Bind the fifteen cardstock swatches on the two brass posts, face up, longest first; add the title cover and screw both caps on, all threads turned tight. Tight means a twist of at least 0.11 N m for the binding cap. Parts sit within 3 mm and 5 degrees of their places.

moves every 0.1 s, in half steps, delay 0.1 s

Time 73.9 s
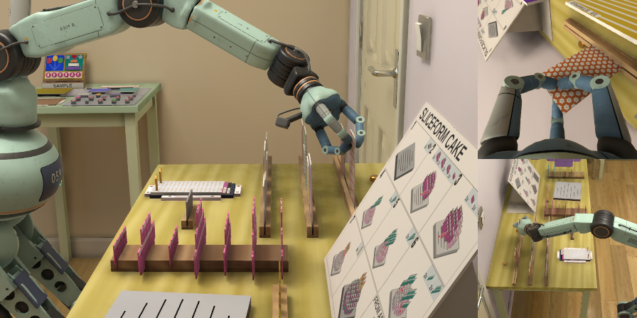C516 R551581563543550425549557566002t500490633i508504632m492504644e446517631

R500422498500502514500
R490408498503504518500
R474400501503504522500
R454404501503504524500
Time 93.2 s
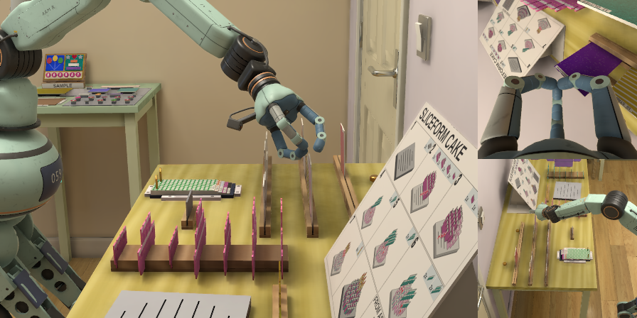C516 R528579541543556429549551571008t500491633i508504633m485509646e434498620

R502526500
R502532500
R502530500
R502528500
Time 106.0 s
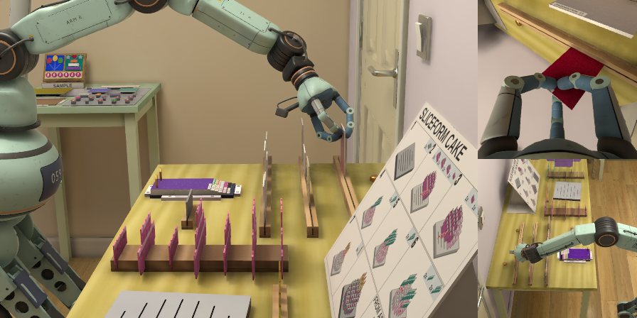C516 R553590610544567440549537579003t500490633i508504633m492504644e446510650

R492438498499502516500
R480430497497506528500
R462424495497506536500
R446426492497506538500
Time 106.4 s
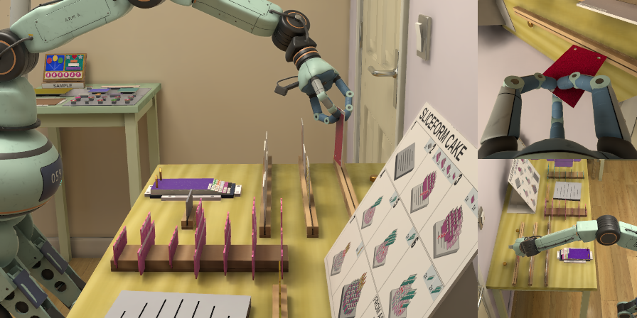C516 R551577610535571439546544577003t500490633i509504633m492504644e445507650

R432432488497506538500
R424446486495506538500
R421464484497506538500
R421478482497506538500
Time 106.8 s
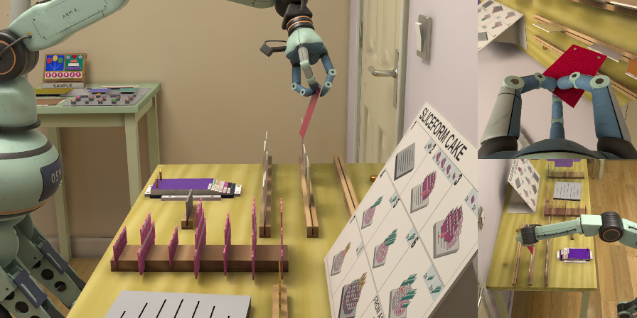C516 R537563607513576436535557574003t500490633i509504633m492504644e442501650

R419494481497506540500
R419510483499508540500
R421526482501508538500
R423540480501506538500
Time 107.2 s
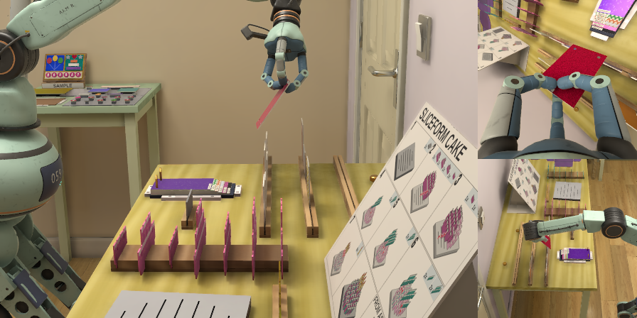C516 R519561604489575435520566573003t500490633i509504633m492504644e440497648

R425552480501506540500
R429562480501506538500
R433572482501506538500
R437578484503506538500
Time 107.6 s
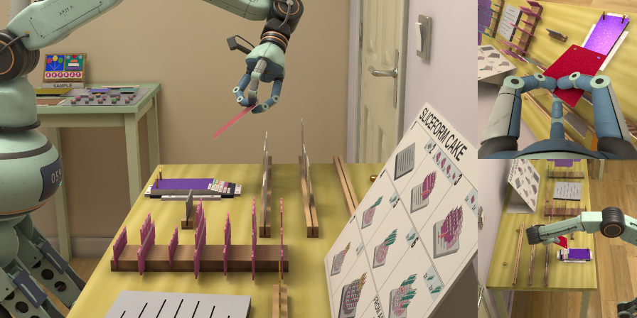C516 R502572599465569437504569573003t500490633i509504633m492504644e441500646

R440586486503506538500
R446584488503504536500
R452580492501504536500
R462566495501504532500
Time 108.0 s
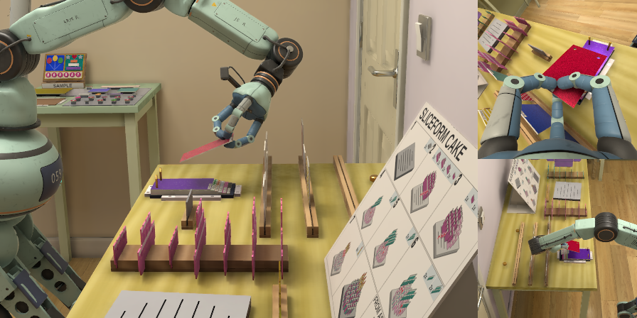C516 R488589596445557439487566574003t500490633i509504633m492504644e446511643

R478540497501502520500
R494512498
hold
hold
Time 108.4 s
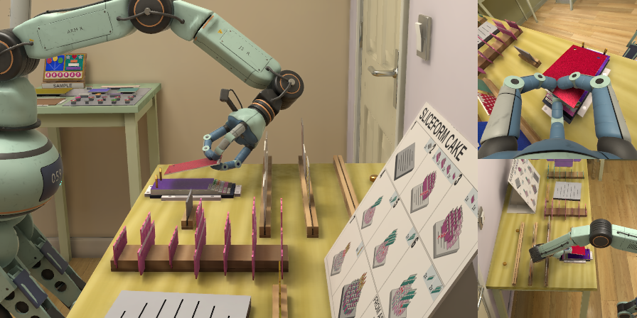C516 R482598595436548441478563575003t500490633i509504633m492504644e449521642

hold
hold
R484496501502502500500
R468492501504502500500
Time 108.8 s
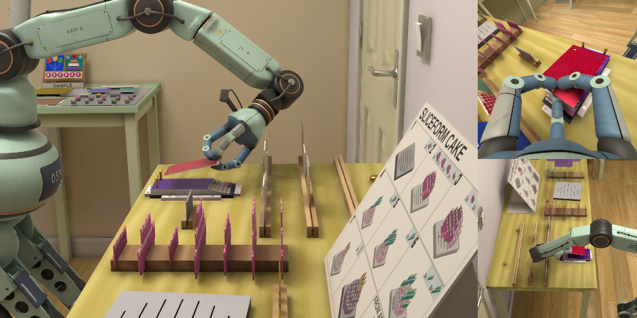C516 R482598595436548441479563575003t500490633i509504633m492504644e449521642

R464494501506500498500
R468498503
R482498503502502500500
hold
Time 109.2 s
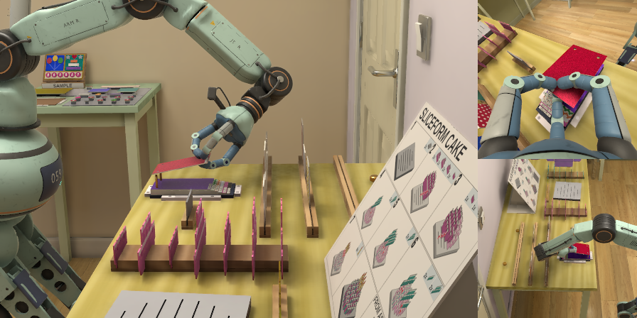C516 R475597596436551442480561576003t500490633i509504633m492504644e447512641

R500500500
hold
hold
R500504500
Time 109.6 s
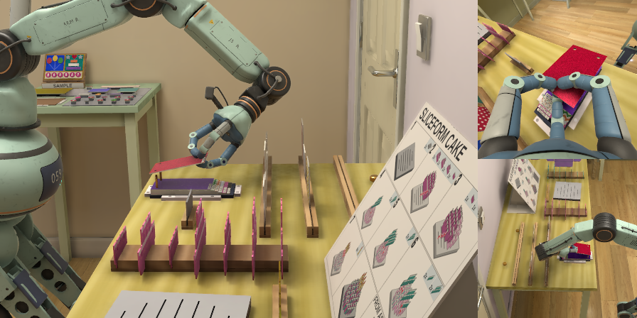C516 R475597596435551443480561577003t500490633i509504633m492504644e446512641

R500510500
R500512500
R502514500
R502520500
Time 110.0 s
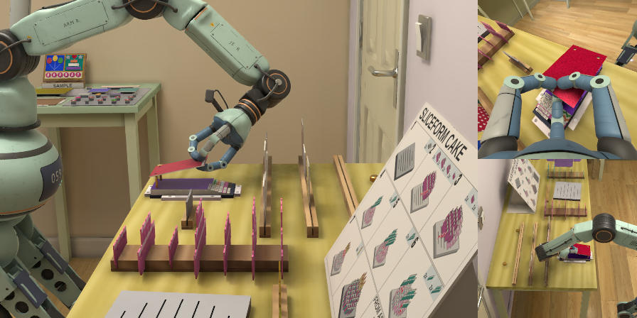C516 R475599596435551443480561577003t500490633i509504633m492504644e447513641

R502526500
R500518500
hold
hold
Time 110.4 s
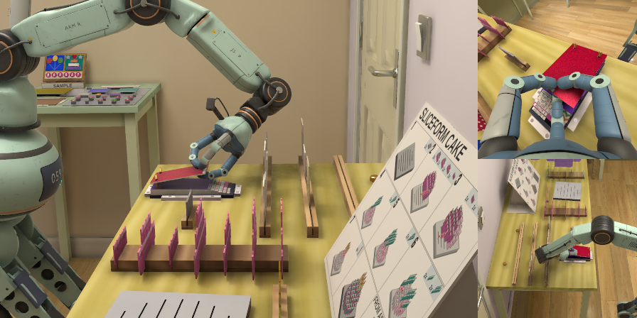C516 R475603596435551443480561577003t500490633i509504633m493504644e448516641

R500500500
Rm496502500
hold
Rm496502500
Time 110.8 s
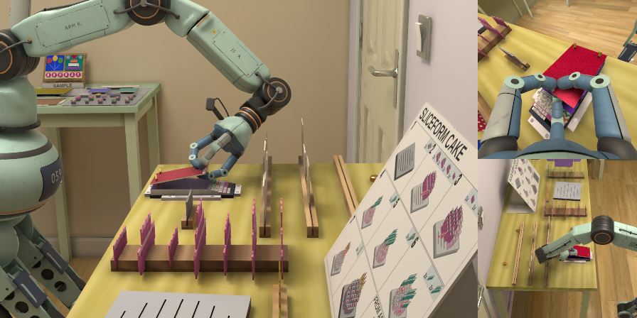C516 R475603596435551443480561577004t500490633i509504633m491505644e448516641

Rm496502500
Rm495503501
Rm496502502
Rm498501502
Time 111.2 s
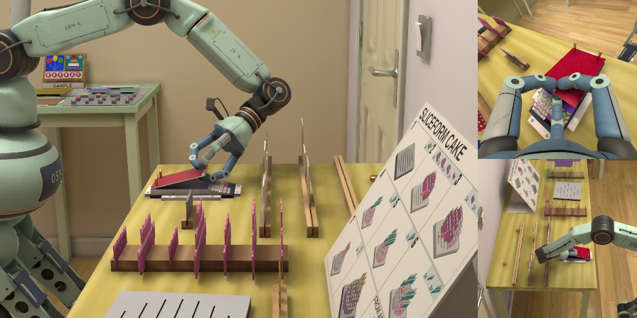C516 R475603596435551443480561577007t500491633i508504633m486508644e448516641

hold
hold
Rm501500501
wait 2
R510500500
R522500499
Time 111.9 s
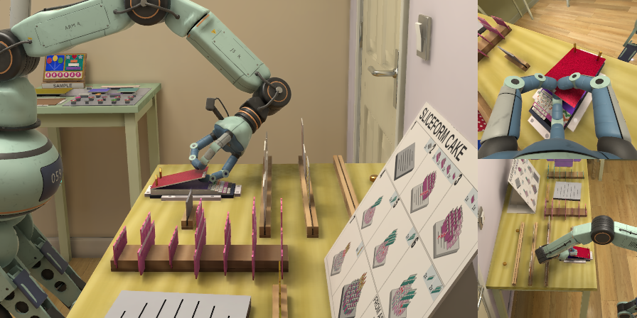C516 R475603596435551443480561577008t500491633i508504633m485509647e448516641

R530500499
R530500499500498498500
R524494501500498488500
R516486505501498478500
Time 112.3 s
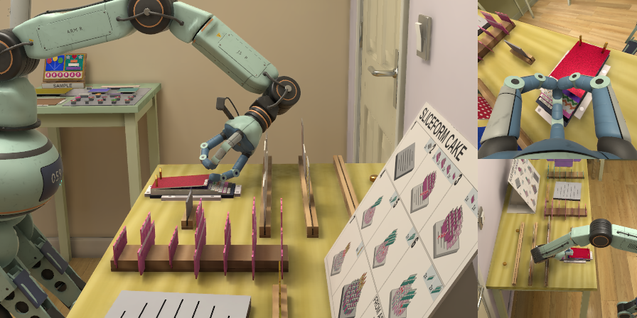C516 R481603596436552443481561577008t500491633i508504633m485509647e449521641

R516478511501498468500
R523474521499498462500
R533470531499498462500
R543466539501498462500
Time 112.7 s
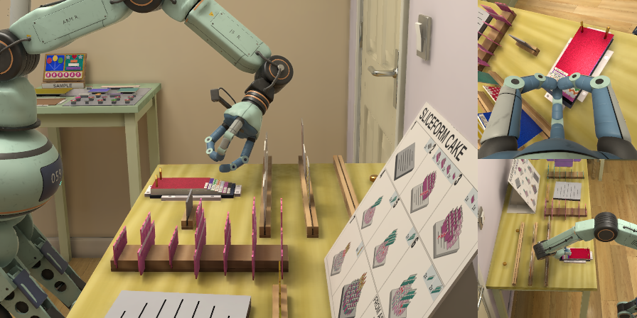C516 R486598599452566442495564577008t500491633i508504633m485509647e446509643

R549464542501498462500
R557462546499498462500
R562462552501496462500
R564462554501496462500
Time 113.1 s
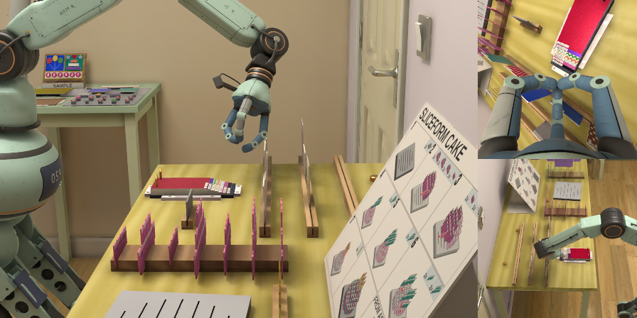C516 R498591609473576441512563577008t500491633i508504633m485509647e441498648

R564466552501498462500
R566468552503498462500
R566470552503498462500
R562474548503496462500
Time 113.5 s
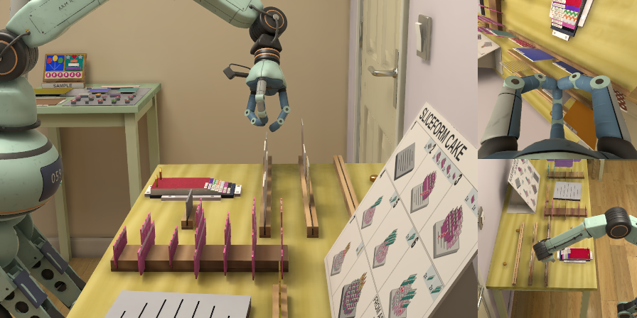C516 R513584621497581442528556578008t500491633i508504633m485509647e438493654

R557480544503496462500
R553486542505496462500
R545496537505496462500
R537502529503496460500
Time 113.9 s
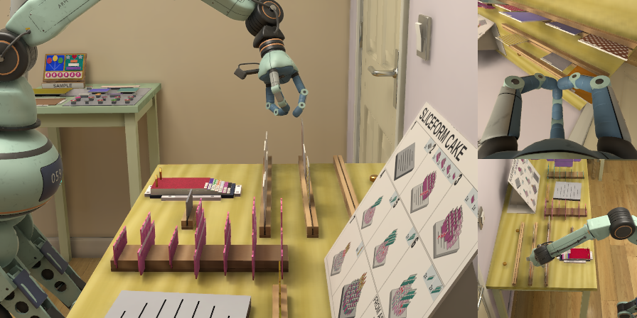C516 R526580630522580444540545580008t500491633i508504633m485509647e435490657

R529514521503498460500
R518522513503498464500
R508516508501498478500
hold
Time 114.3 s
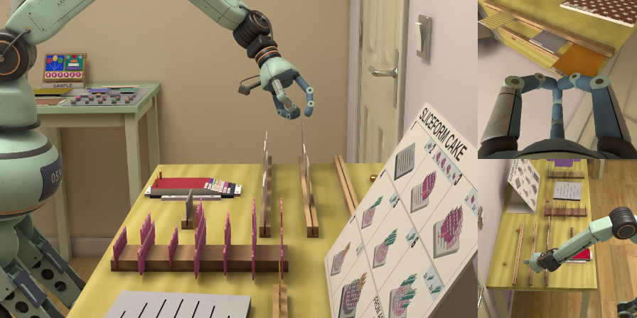C516 R532583635543572446549531581008t500491633i508504633m485509647e434488659

hold
hold
R500520500
R502538500
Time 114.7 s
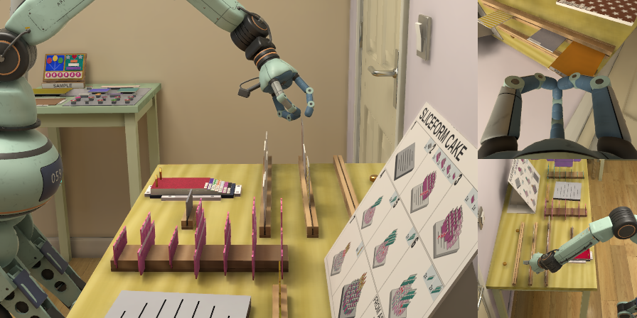C516 R532583635545572447550530582008t500491633i508504633m485509647e433487659

R504540500
R506534500
R504518500
hold
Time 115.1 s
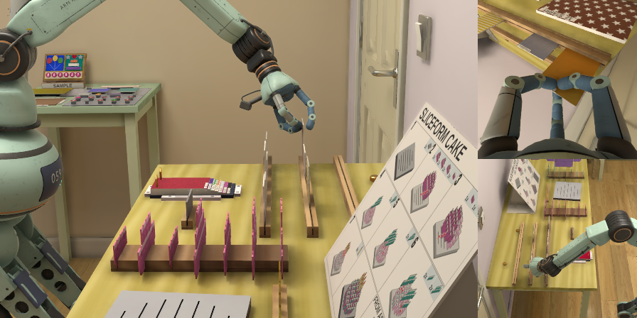C516 R533591635544572446549530581008t500491633i508504633m485509647e437492660

R500500500
hold
Rm504498500
Rm509495495
Rm509495495
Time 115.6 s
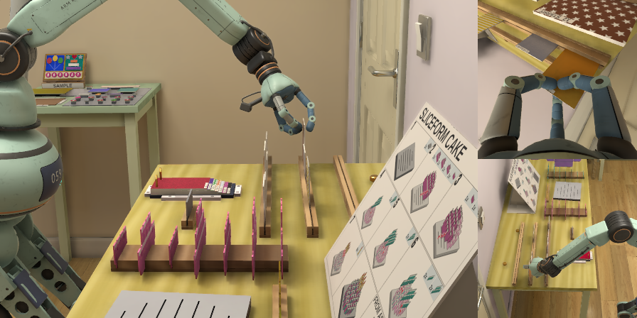C516 R533591635544572446549530582006t500491633i508504633m487508647e437492660

Rm509495495
Rm508495495
hold
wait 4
R500480500
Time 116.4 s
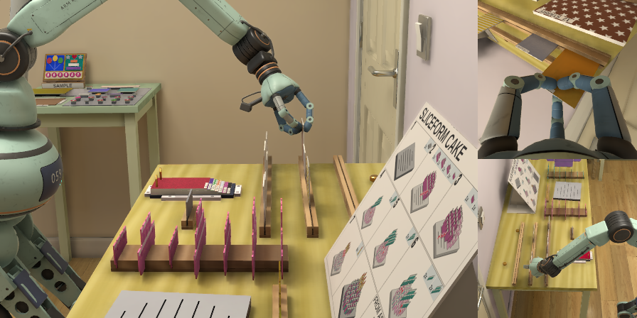C516 R533591635544572446550530581003t500491633i508504633m492505644e437492660

R500458500500500502500
R506440506500500510500
R512432514501502522500
R509422530503502530500
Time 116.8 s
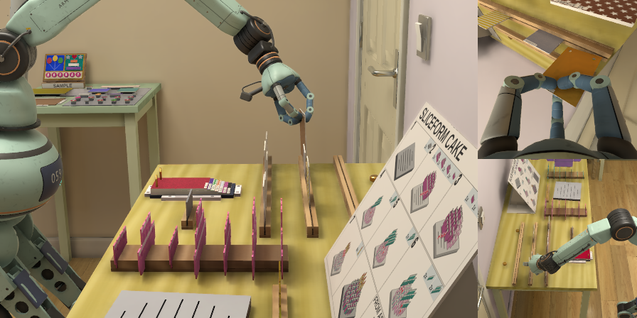C516 R534584635542573446549532581003t500490633i509504633m493504643e435489660

R495424546507500534500
R474436553509500534500
R453456545507500534500
R441482522505502534500
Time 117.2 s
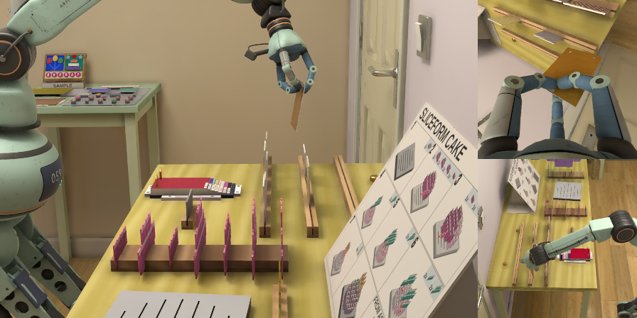C516 R532568644523583450541539583003t500490633i509503633m493504643e435490662

R434504496503502536500
R433522472501502538500
R437530456501504536500
R440536444499504536500
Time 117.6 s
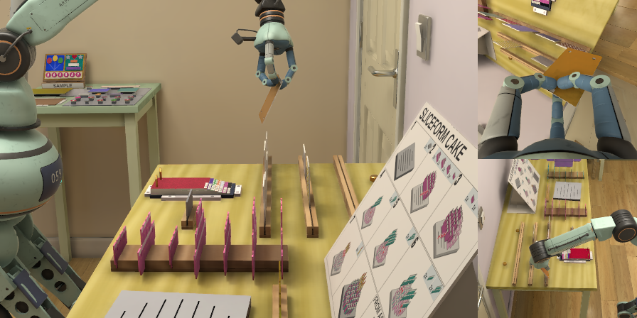C516 R517567645500588452530546584003t500490633i509503633m493504643e434489662

R442540436497504536500
R446542432495502536500
R448544430495502536500
R448546426495504536500
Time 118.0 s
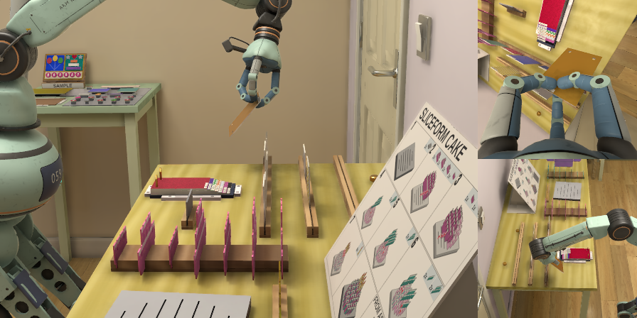C516 R504575632476584451518554582003t500490633i509503633m493504643e437492657

R452546423495504534500
R454548423497502534500
R454550423495502534500
R456550423495502534500
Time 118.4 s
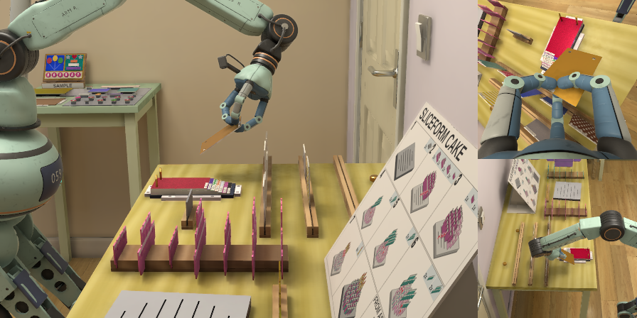C516 R493585615454573449505559581003t500490633i509503633m493504643e443501649

R460548427495502534500
R462546435495502534500
R470540451497502530500
R483526473499502518500
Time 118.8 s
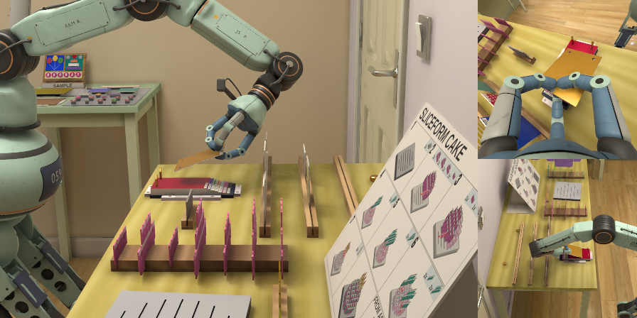C516 R483595599436557448491561578003t500490633i509503633m493504643e448516641

R494510490498500506500
R500500500
hold
R498498500
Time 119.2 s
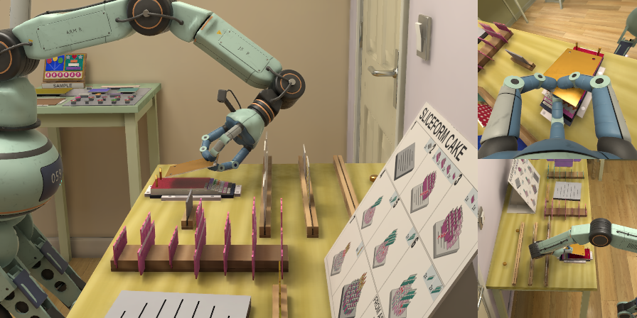C516 R480598595431551448486561578003t500490633i509503633m493504643e449522639

R484496501498500502500
R468494501
R462496503498502504500
R466498503
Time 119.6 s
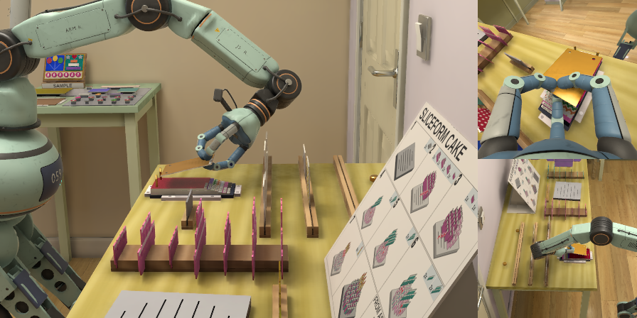C516 R477598596431550447486562577003t500490633i509503633m493504643e448518640

R480500501
hold
hold
hold
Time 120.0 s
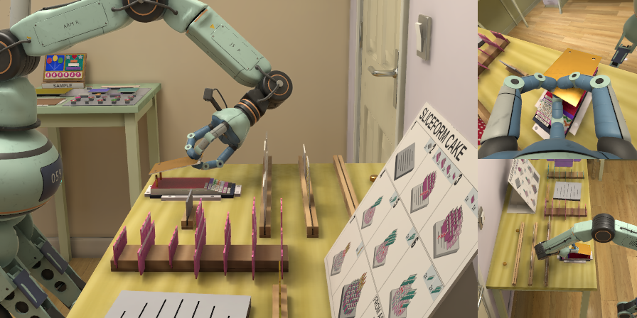C516 R472597596430549448486562577003t500490633i509503633m493504643e447514640

R502504500
R502508500
R502510500
R500512500
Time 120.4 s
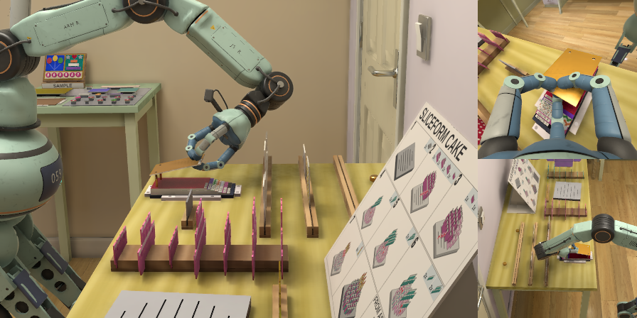C516 R473598596430549448486562577003t500490633i509503633m493504643e447515639

R500518500
R502520500
R502514500
hold
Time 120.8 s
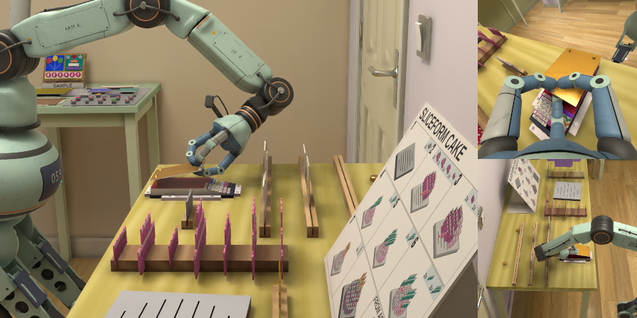C516 R473602596430548448486562577003t500490633i509503633m493504643e448518639

hold
hold
Rm496502500
hold
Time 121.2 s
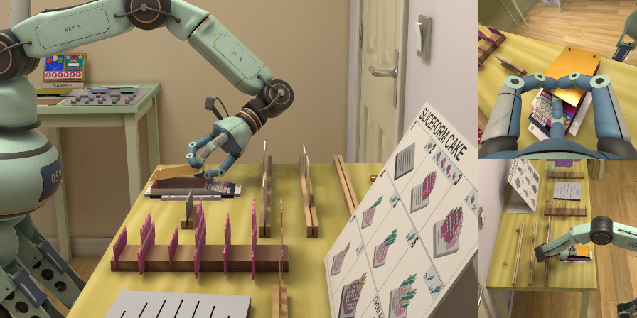C516 R473602596430549448486562577003t500490633i509503633m493504643e448518639

Rm496502500
Rm496502500
Rm495503501
Rm496502502
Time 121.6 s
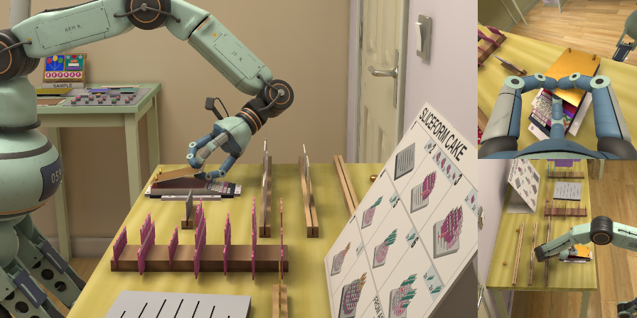C516 R473602596430549448486562577005t500491633i508504633m488507643e448518639

Rm498501502
Rm500500502
hold
hold
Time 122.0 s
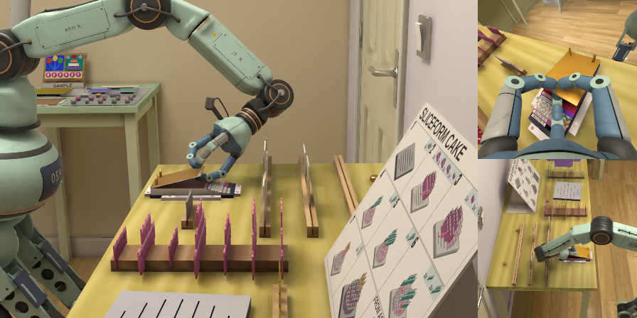C516 R473602596430549448486562577008t500491633i508504632m485509646e448518639

R510500500
R520500499
R526500499
R526500499498498500500
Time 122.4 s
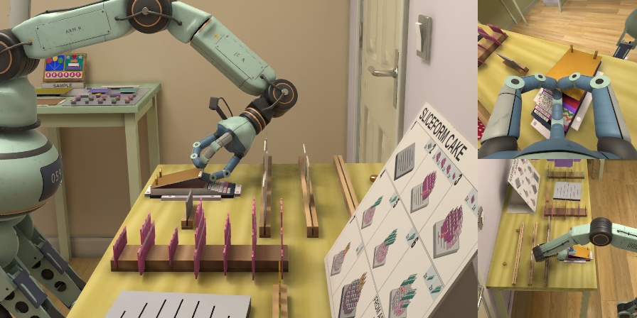C516 R476602596430549448486562577008t500491633i508504633m485508646e449520639

R522496499498496492500
R512490500495494482500
R504484498493492474500
R498484496493490468500
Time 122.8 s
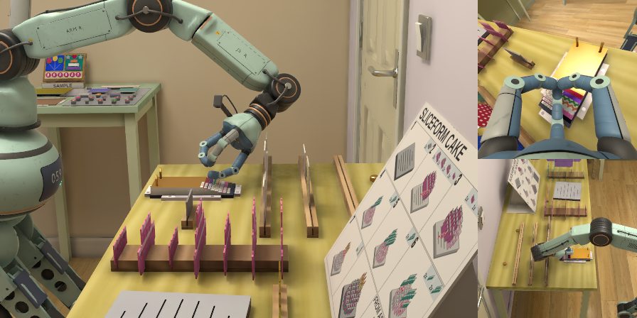C516 R480601595436553444489565575008t500491633i508504632m485508646e449520640

R496484496493490466500
R498482496493490466500
R500482494493490466500
R502482492493490466500
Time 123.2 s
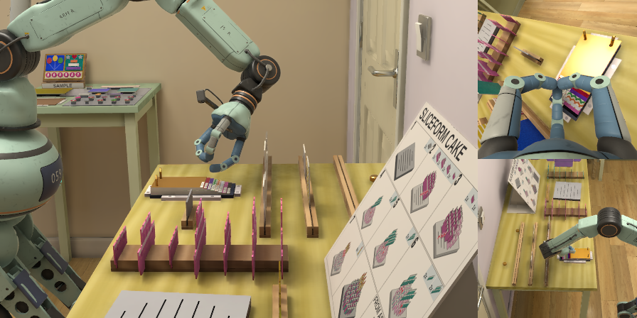C516 R480598594456564437500571571008t500491633i508504632m485508646e443503642

R506480490493490466500
R512478490493490466500
R518476489493490466500
R526472489493490466500
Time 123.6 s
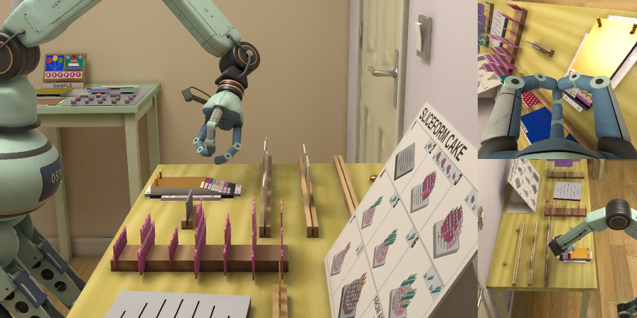C516 R483594592478569431513572568008t500491633i508504632m485508646e435490644

R536468491493490466500
R544466491493490466500
R554466492495490466500
R558468492495490466500
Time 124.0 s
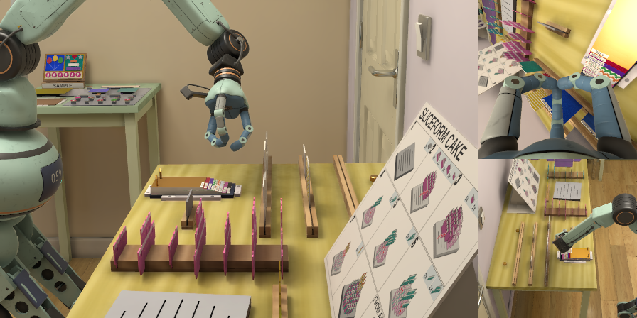C516 R492587590501568427527570566008t500491633i508504632m485508646e430483644

R558474494493490466500
R552484498493488466500
R542494499493488466500
R532504499493490466500
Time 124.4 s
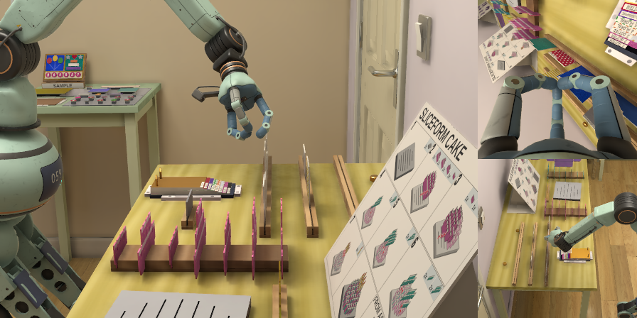C516 R504582589523562425539565565008t500491633i508504632m485508646e428481644

R520516499493490466500
R510520502493490468500
R504514502497492480500
hold
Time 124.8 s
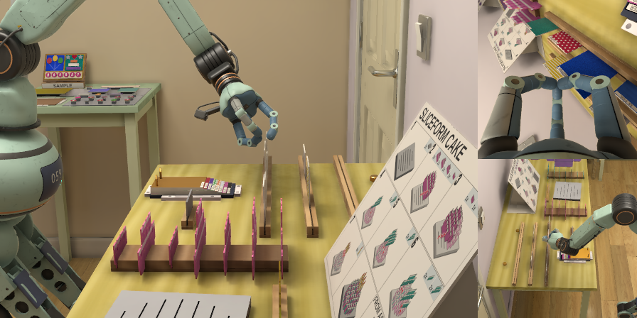C516 R509585589542551425549558566008t500491633i508504632m485508646e429483644

R502498500500500498500
R500500500
R500500500
R500502500
R502512500
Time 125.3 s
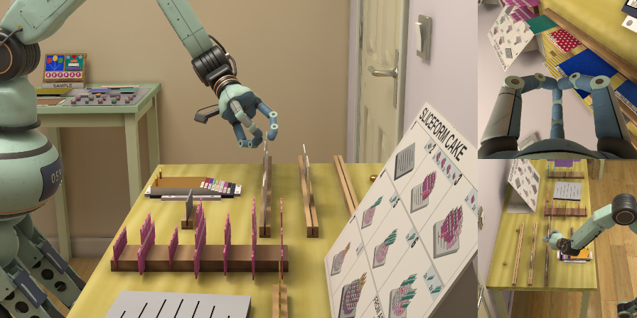C516 R509585589543550425549557566008t500491633i508504632m485508646e430483644

R502526500
R502532500
R502530500
R504526500
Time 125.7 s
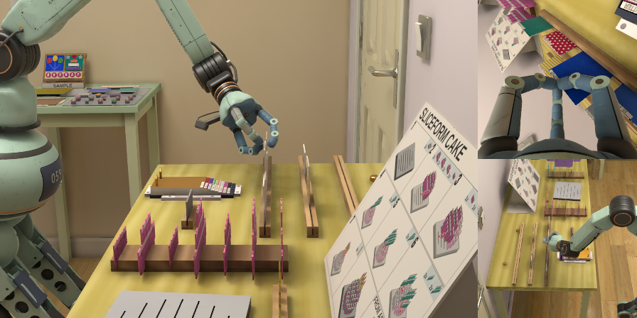C516 R509589589543550425549557566008t500491633i508504632m485508646e432486643

R504522500
R504514500
hold
hold
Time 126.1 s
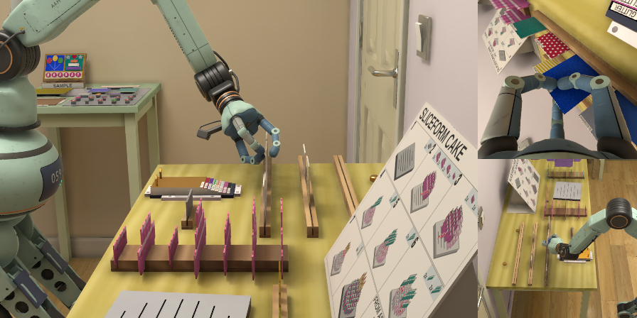C516 R510594589543550425549557566008t500491633i508504632m485508646e435490643

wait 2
Rm504498500
Rm508495496
Rm509495496
Rm509495495
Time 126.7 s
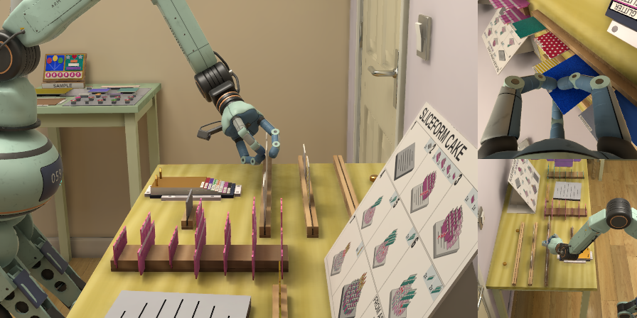C516 R510594589543550425549557566005t500491633i508504632m489506646e435490643

Rm508496496
Rm508495495
hold
hold
